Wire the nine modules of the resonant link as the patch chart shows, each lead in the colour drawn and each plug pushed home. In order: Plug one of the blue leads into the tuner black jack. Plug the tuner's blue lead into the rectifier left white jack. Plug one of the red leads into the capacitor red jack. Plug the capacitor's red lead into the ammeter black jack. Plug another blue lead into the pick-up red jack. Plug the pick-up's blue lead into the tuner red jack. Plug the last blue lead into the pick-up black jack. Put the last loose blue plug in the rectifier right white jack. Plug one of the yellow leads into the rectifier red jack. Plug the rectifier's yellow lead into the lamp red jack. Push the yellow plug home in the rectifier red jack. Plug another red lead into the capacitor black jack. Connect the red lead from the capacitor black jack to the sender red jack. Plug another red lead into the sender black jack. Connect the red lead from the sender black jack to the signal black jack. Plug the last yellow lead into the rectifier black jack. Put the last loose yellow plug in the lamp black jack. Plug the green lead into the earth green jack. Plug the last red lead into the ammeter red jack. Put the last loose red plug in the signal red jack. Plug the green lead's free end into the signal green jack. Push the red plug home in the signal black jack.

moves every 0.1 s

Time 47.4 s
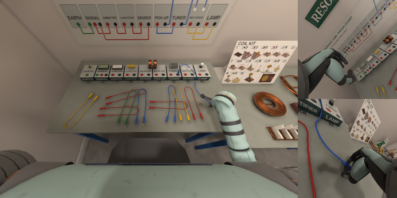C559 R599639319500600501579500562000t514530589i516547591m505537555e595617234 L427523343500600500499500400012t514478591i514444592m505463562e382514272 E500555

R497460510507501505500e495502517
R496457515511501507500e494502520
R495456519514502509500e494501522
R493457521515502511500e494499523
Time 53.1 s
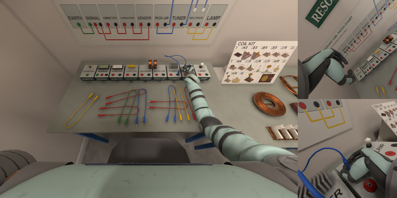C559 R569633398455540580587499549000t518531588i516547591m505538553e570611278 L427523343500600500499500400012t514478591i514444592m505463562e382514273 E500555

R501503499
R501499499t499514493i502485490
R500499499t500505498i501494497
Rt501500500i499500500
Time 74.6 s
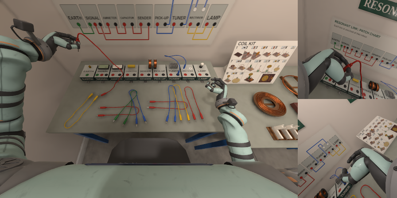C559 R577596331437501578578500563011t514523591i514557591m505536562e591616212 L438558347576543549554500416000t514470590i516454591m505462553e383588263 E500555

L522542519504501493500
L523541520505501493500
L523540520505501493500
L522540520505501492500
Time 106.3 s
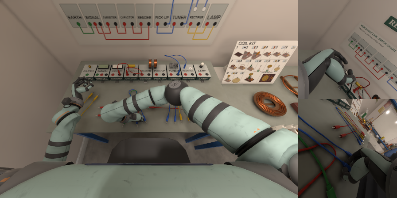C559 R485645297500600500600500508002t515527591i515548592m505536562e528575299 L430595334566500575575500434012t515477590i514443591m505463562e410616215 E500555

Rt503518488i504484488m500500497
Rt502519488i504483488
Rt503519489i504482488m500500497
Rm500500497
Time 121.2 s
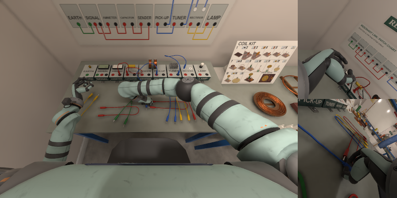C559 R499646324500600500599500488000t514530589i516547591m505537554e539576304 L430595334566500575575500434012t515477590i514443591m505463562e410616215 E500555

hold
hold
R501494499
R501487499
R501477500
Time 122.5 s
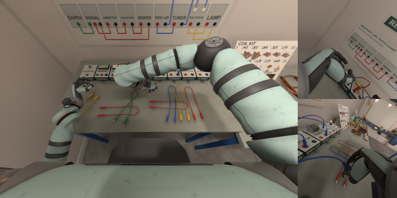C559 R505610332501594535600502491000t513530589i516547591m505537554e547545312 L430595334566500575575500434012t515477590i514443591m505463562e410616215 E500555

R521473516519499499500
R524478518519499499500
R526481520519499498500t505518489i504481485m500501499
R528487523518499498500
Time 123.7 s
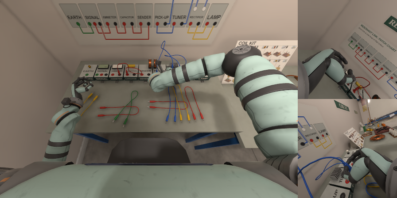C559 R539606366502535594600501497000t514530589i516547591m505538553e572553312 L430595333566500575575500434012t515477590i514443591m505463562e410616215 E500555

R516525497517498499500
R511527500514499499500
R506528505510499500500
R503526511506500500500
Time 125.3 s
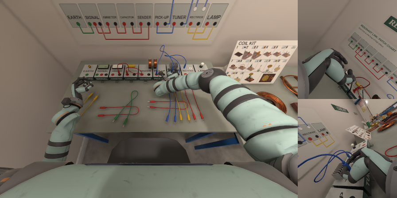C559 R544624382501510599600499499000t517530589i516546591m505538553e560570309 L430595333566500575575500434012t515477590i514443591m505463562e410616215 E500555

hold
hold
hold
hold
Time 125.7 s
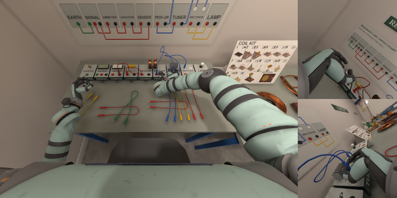C559 R544624382501511599600499499000t517530589i516546591m505538553e560570309 L430595333566500575575500434012t515477590i514443591m505463562e410616215 E500555

hold
hold
R502501499
R502503499
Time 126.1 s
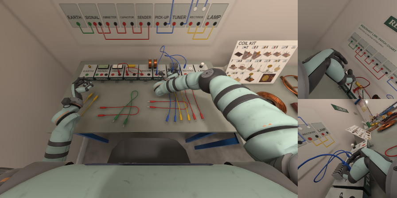C559 R544624382501511599600499499000t517530589i516546591m505538553e560571309 L430595333566500575575500434012t515477590i514443591m505463562e410616215 E500555

R502504499
R501505499
R500504499
R501502498t502519490i505481484
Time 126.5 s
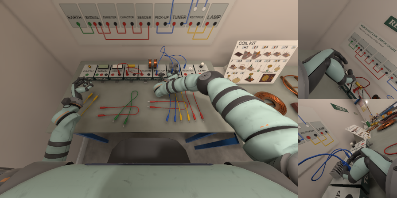C559 R544627382501510599600499499000t517530589i516546591m505538553e559573308 L430595333566500575575500434012t515477590i514443591m505463562e410616215 E500555

R501501498
hold
hold
hold
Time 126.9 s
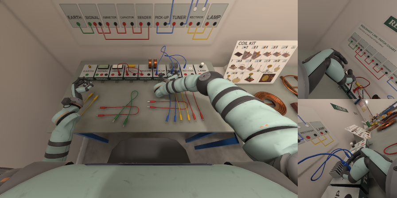C559 R545627382501510599600499499000t516530590i516546591m505538553e559573308 L430595334566500575575500434012t515477590i514443591m505463562e410616215 E500555

hold
hold
R500501498496500500500
R500502497492500500500
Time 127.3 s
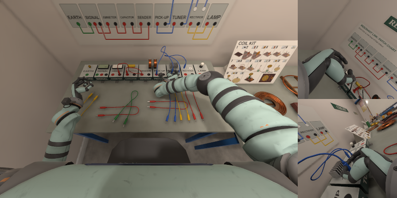C559 R544627382501513599600499499000t516530590i516546591m505538553e559572308 L430595334566500575575500434012t515477590i514443591m505463562e410616215 E500555

R499504497489500501500
R498506497488500501500
R499506497492500500500
R499508497
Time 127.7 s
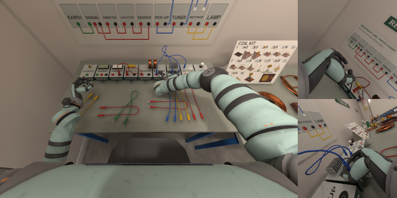C559 R544629382501527596600499499000t516530589i516546591m505538553e561569309 L430595334566500575575500434012t515477590i514443591m505463562e410616215 E500555

R500510498
R500512498499500501500
R500510499
R500510498t500519488i505481486
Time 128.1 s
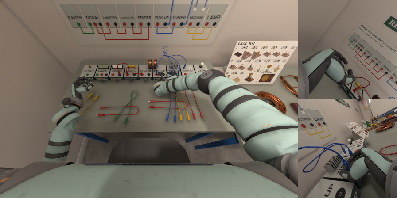C559 R544632382501527596600499499000t519530589i516546591m505538553e560572309 L430595334566500575575500434012t515477590i514443591m505463562e410616216 E500555

hold
hold
hold
R501502499
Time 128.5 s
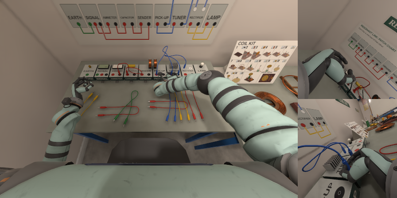C559 R544633382501527596600499499000t519530589i516547591m505538553e559572309 L430595334566500575575500434012t515477590i514443591m505463562e410616216 E500555

R501499499t499515492i504485490
R501499499t499505498i501494497
Rt500499500i500499500
Ri500501500
Rt500499500i500501500
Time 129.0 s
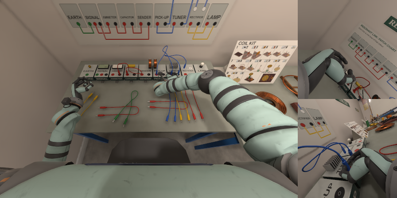C559 R544632382501528596600499499002t519528590i515548592m505538553e560571309 L430595334566500575575500434012t515477590i514443591m505463562e410616216 E500555

Rt500498500i500502500
Rt499495500i499507499m500500501
Rt497492501i499509499m500500502
Rt496494501i499506500m500499507
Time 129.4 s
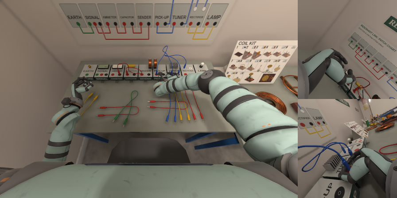C559 R544633381501528596600499499008t519525590i515552592m505538553e560572308 L430595334566500575575500434012t515477590i514443591m505463562e410616215 E500555

Rt497499500m500497508
Rt498501500m500499509
R501497496m500501508e499496501
R501495491t499501500m500502506
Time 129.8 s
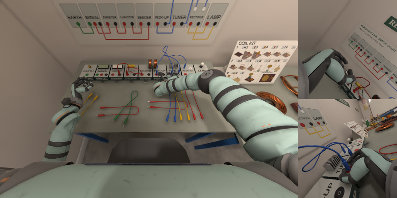C559 R544632381501528596600499500012t515522590i514557592m505536563e560571309 L430595334566500575575500434012t515477590i514443591m505463562e410616215 E500555

R501493484m499502504
R501490479m500500499
R501485475
R501480472
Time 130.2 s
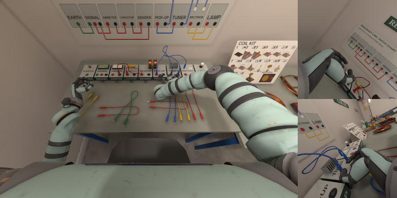C559 R544628372500528596600500500012t515523590i514557592m505537565e565567310 L430595333566500575575500434012t515477590i514443591m505463562e410616215 E500555

R501476471m500500498
R501473471m500500498
R500470472e513483502
R500467473e504473504
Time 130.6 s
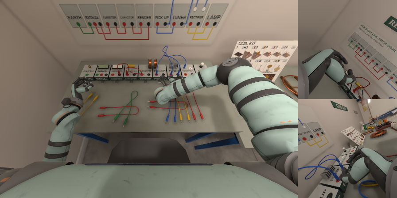C559 R544617360500528596600500500011t515523590i514557592m505537563e573560311 L430595334566500575575500434012t515477590i514443591m505463562e410616215 E500555

R499463476e490457506
R500460480e479442506
R501459483e478443502
R501460485
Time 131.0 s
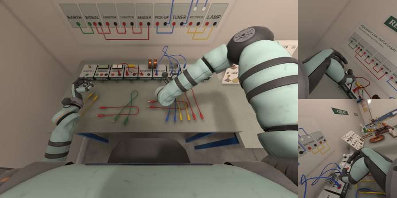C559 R544600350499528596600500501011t515523590i514557592m505537563e567537312 L430595333566500575575500434012t515477590i514443591m505463562e410616215 E500555

R501469490
R502480493
R501490496
hold
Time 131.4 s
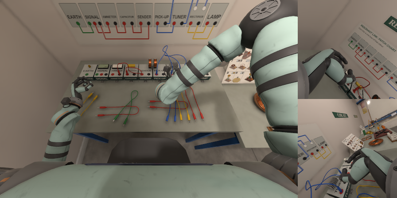C559 R544591347500528596600500500011t515523590i514557592m505537563e565527311 L430594333566500575575500434012t515477590i514443591m505463562e410616215 E500555

R500498500
hold
R501499498
R500501495498501501500
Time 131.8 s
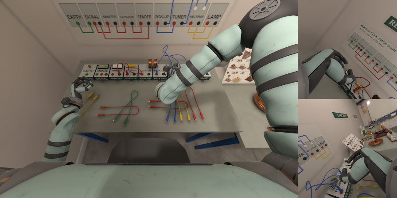C560 R544591347501528596600499499011t515523590i514557592m505537563e565527311 L430594333566500575575500434012t515477590i514443591m505463562e410616215 E500555

R499503492494501501500
R498507487490502502500
R496512482486504503500
R495514479484504503500
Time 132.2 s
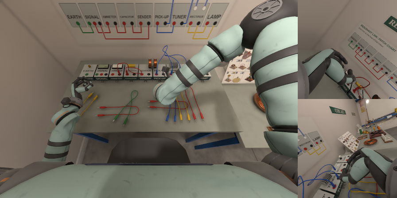C560 R542594343502538592600502497011t515523590i514557592m505537563e566528311 L430594333566500575575500434012t515477590i514443591m505463562e410616215 E500555

R495514478483504503500
R495514479482505503500
R495514479482505504500e508513501
R495513478482504504500
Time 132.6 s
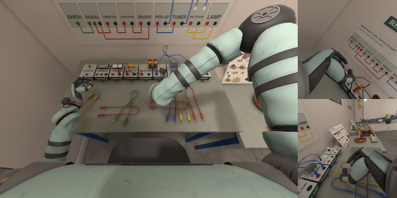C559 R540602333506561579599505489011t515523590i514557592m505537563e568531312 L430595333566500575575500434012t515477590i514443591m505463562e410615215 E500555

R496512478482504503500
R496512478482505503500
R495511479483505504500
R495511479483504504500
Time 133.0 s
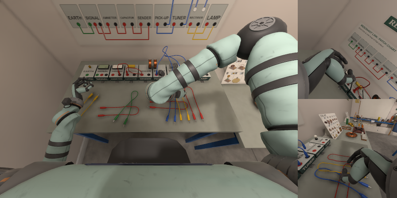C559 R537610322507582556598506479011t515523590i514557592m505537563e570536312 L430595334566500575575500434012t515477590i514443591m505463562e410616215 E500555

R495511478482504504500
R495512478482505504500
R496512479482505503500
R495515479482504503500e506522500
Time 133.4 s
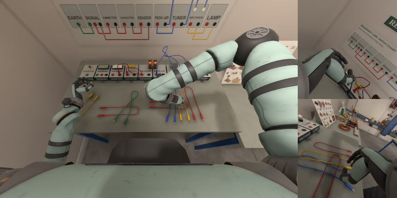C559 R534616312505595532595504471011t515523590i514557592m505537563e572542312 L430595334566500575575500434012t515477590i514443591m505463562e410616215 E500555

R495518478483504504500
R496520479484504504500
R496520481485504503500
R497515486488503502500
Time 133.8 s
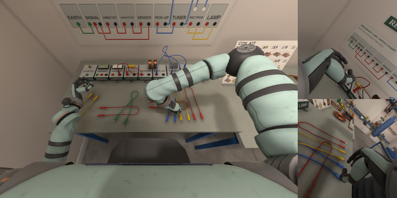C559 R532625303502600507593501464011t515523590i514557592m505537563e573553312 L430595334566500575575500434012t515477590i514443591m505463562e410616215 E500555

R499509491492502502500
R500504495
hold
hold
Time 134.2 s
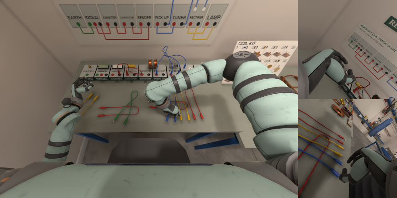C559 R531628300500600500593500462011t515523590i514557592m505537563e574556311 L430595334566500575575500434012t515477590i514443591m505463562e410616215 E500555

hold
R500504499
R500510499
R501517499500499500500
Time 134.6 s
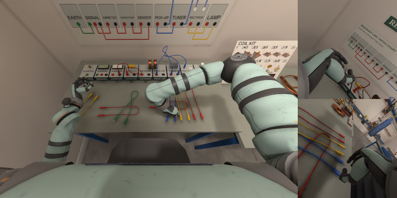C559 R531632300500600500593500462011t515523590i514557592m505537563e574558311 L430595334566500575575500434012t515477590i514443591m505463562e410616215 E500555

R501523498
R500524498
R500521499
R501517499
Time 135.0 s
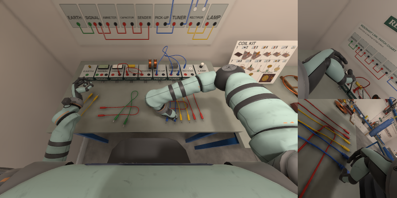C559 R531642300500600499593500463011t515523590i514557592m505537563e573567309 L430595334566500575575500434012t515477590i514443591m505463562e410616215 E500555

R501513499
R501508499
R501505499
hold
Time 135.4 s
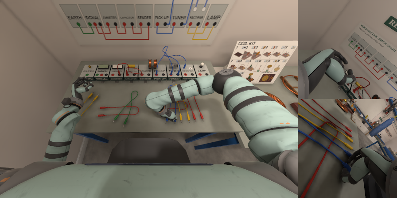C559 R531646300500600500593500463011t515523590i514556591m505537563e572571308 L430595334566500575575500434012t515477590i514443591m505463562e410616215 E500555

R500500499
Rt500502500i500498500
Rt500504500i500496500
Rt500504500
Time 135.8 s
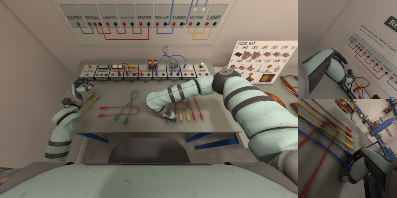C559 R531646300500600500593500463008t515525590i515554591m505537563e572571308 L430595334566500575575500434012t515477590i514443591m505463562e410616215 E500555

Ri500496501
Rt500502500i500496501
Ri500496501
Rt500502501i501496501
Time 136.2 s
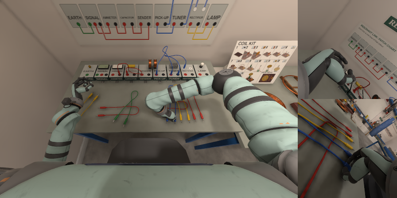C559 R531646300500600500593500463003t515527590i515550591m505537563e572571308 L430595334566500575575500434012t515477590i514443591m505463562e410616216 E500555

Rt500502500i501496500
Rt500502499i500497499
Rt501510494i502490494m500500497
Rt502518489i503484489
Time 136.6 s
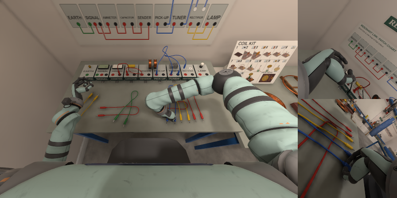C559 R531646300500600500593500463000t515529589i517547590m505537561e572571308 L430595334566500575575500434012t515477590i514443591m505463562e410616215 E500555

Rt503519487i504483487
Rt503520488i502482487m500500497
Rt504519489i503482488
Rm500500497
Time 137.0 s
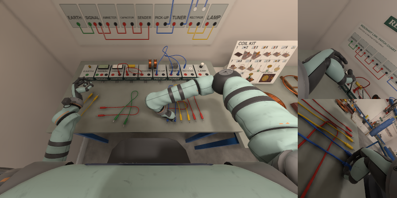C559 R531646300500600500593500463000t514530589i516547590m505537558e572571308 L430595334566500575575500434012t515477590i514443591m505463562e410616215 E500555

Rm500500497
hold
R501499499
R501494499i504482487m500500498
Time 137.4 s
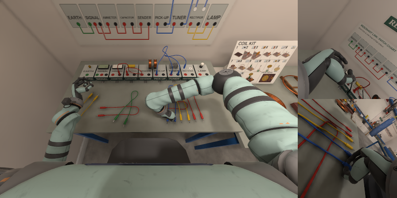C559 R531645300500600500593500463000t514530589i516547591m506537555e572571308 L430595334566500575575500434012t515477590i514443591m505463562e410616215 E500555

R501488499
R501478500501499500500e503486504
R501469502502499501500m500501498
R503463508505499501500
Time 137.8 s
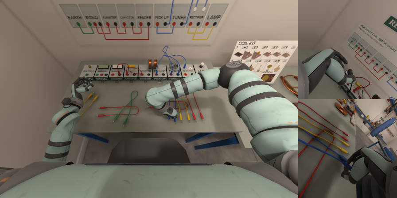C559 R531635301499600503593502464000t514530589i516547591m506538553e574564309 L430595334566500575575500434012t515477590i514443591m505463562e410616215 E500555

R505460513508498502500
R507458519512496503500
R509456523515496503500
R509455525517496503500
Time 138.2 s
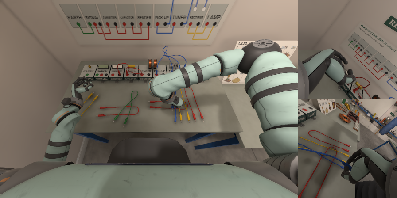C559 R534616311494597522595513471000t514530589i516547591m506538552e579548311 L430595334566500575575500434012t515477590i514443591m505463562e410616215 E500555

R509455525517496504500
R509456525517495504500e520473492
R509456526517495503500e521476490
R509456526517496503500e520478489
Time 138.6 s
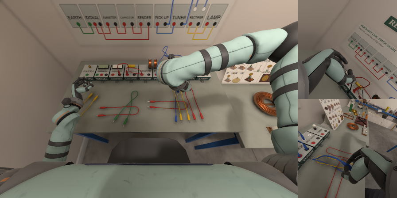C559 R538596324485588546595525483000t514530589i516547591m506538552e588535307 L430595334566500575575501434012t515477590i514443591m505463562e410616215 E500555

R509455525517496504500
R508456521517496504500
R507453518518497504500
R505452513519499504500
